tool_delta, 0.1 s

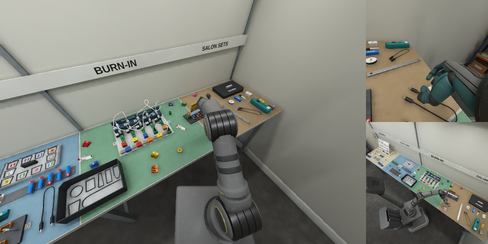R 248 575 582, 20 84 51, 93 0 -36, 9, tips 14 24 90, 15 55 92, 6 36 62. Base. Head 0 48. Camera 698, 0 74 67, 100 0 0

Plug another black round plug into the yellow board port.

R473499539501500499499t500500500i499500500m500500500 B500500500
